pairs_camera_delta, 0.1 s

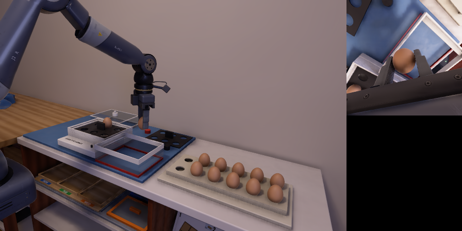R -114 31 849, -5 96 28, 44 28 -85, 40. Base. Camera 426, 6 -95 -29

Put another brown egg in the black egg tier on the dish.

position x=-58 y=-14 z=+15 rotation rx=+0.4 ry=-1.8 rz=-0.4 grip=-6 | base forward=+0 left=+0 turn_left=+0.0
